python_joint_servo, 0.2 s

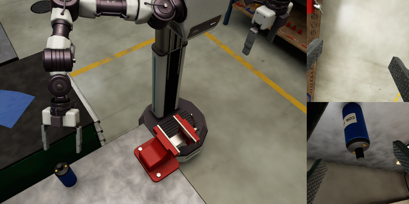R joints 58 120 -78 96 -37 -1 114, 273 -765 171, 46 -38 -80, 63 77 0, 104. L joints 158 -12 -135 81 -26 74 -159, 439 -79 427, 0 0 -100, 0 100 0, 104. Torso joints 792. Camera 774 -730 950, -50 35 -79, 56 83 1
right.servo_j([1.009, 2.088, -1.360, 1.682, -0.654, -0.016, 1.984])
right.gripper.move(0.104)
left.servo_j([2.766, -0.208, -2.358, 1.418, -0.448, 1.286, -2.776])
left.gripper.move(0.104)
torso.move(0.792)

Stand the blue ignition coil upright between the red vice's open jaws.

right.servo_j([1.025, 2.083, -1.401, 1.684, -0.616, -0.040, 1.988])
left.servo_j([2.768, -0.206, -2.357, 1.422, -0.448, 1.284, -2.776])
